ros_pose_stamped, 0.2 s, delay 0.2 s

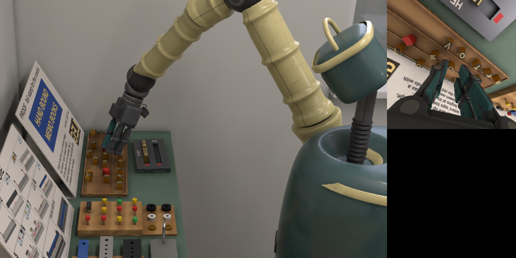R 725 -364 79, 31 24 -92, -60 80 0, 24. Base. Camera 214 1326 997, 14 -89 -43, -98 -18 5
pose: {position: {x: 0.7252, y: -0.3637, z: 0.0794}, orientation: {x: -0.309, y: 0.930, z: 0.065, w: 0.190}}
gripper: {position: 0.0242}
base: {forward: 0.0000, left: 0.0000, turn_left: 0.000}

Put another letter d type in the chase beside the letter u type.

pose: {position: {x: 0.7605, y: -0.3476, z: 0.0711}, orientation: {x: -0.063, y: 0.981, z: 0.011, w: 0.185}}
gripper: {position: 0.0236}
base: {forward: -0.0001, left: 0.0000, turn_left: 0.000}
